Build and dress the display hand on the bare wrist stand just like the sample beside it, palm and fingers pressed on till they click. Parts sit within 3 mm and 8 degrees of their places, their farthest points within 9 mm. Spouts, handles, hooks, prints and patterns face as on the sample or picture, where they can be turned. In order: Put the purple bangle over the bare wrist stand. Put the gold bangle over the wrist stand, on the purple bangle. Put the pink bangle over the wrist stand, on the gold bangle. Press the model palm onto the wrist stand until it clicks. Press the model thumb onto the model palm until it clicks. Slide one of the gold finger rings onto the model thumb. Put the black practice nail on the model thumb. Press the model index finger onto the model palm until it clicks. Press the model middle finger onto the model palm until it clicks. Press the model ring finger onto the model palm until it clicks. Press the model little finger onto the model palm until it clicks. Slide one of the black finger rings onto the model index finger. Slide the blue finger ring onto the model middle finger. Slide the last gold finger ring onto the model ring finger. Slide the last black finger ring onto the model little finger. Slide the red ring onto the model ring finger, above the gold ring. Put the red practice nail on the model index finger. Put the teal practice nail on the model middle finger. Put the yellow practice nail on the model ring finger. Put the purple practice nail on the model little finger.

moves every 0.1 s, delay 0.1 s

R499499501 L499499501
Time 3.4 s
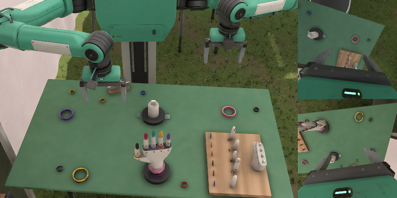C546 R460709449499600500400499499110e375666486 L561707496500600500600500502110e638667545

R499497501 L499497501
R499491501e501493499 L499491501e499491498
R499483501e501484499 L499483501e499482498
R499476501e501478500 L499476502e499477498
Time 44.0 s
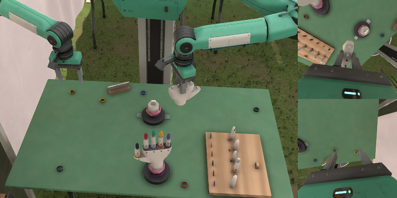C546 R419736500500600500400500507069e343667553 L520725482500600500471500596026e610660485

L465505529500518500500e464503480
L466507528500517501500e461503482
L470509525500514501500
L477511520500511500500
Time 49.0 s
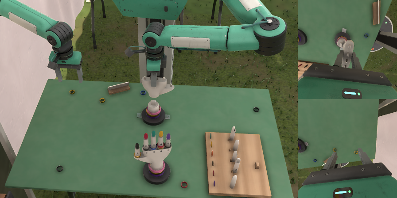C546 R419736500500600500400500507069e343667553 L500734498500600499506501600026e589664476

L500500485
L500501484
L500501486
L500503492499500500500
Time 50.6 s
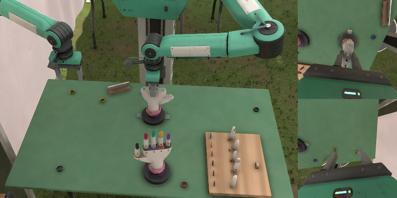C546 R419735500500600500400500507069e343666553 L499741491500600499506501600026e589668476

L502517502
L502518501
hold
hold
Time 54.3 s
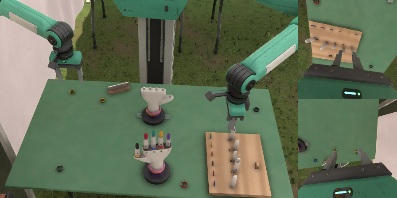C546 R419736500500600500400500507069e343667553 L569742447499600500503500600032e637663508

L511516494
L503513499
L501507501
L500502501
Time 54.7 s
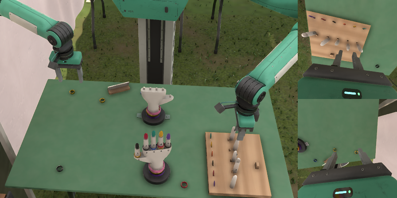C546 R419735500500600500400500507069e343667553 L574748444500600500503500600032e636665507

hold
hold
L499499501
hold
hold
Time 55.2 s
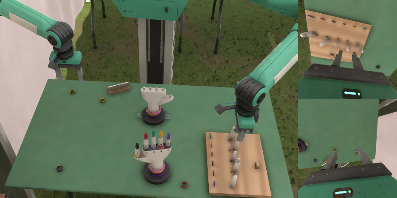C546 R419736500500600500400500507069e343667553 L573749444500600500503500600032e636665507

hold
L499499501
hold
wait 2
L500509503500498500500
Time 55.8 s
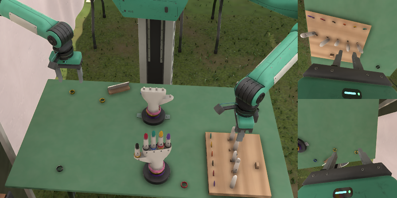C546 R419736500500600500400500507069e343667553 L573749444500600500503500600032e636665507

L500520505500497500500
L500528504
L500529502
L500525501
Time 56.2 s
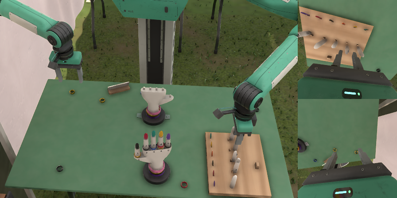C546 R419735500500600500400500507069e343667553 L573758445500600500500500600032e634669506

L500517501
L500508501
hold
hold
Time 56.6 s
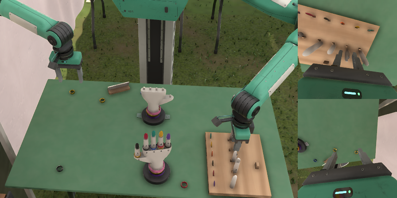C546 R419736500500600500400500507069e343667553 L573765445500600500500500600032e634672505

L500499501500500500468
L500499501
hold
hold
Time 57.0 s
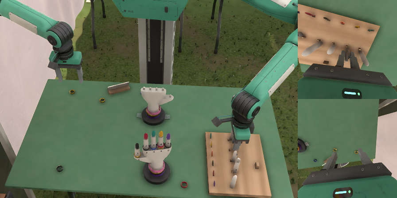C546 R419736500500600500400500507069e343667553 L573765445500600500500500600014e634672505

hold
hold
L500491501
L500482501
L499475501
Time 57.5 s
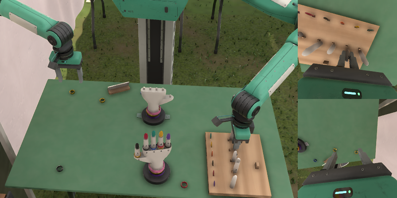C546 R419736500500600500400500507069e343667553 L573762445500600500500500600013e634670506

L497471501e502488501
L488471502e498489497
L477474504e494492492
L465477508500501500500e490493487
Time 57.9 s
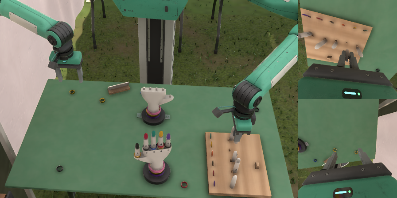C546 R419735500500600500400500507069e343666553 L570751446500600500500500600013e634666505

L458477512
L455477517500501500500
L455480521
L456482524500501501500
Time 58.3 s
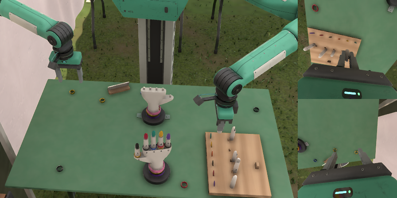C546 R419735500500600500400500507069e343667553 L552741452500600500501500600013e628664499

L458483526
L460484529500501500500e481494483
L460485532500502500500e479492482
L462486535
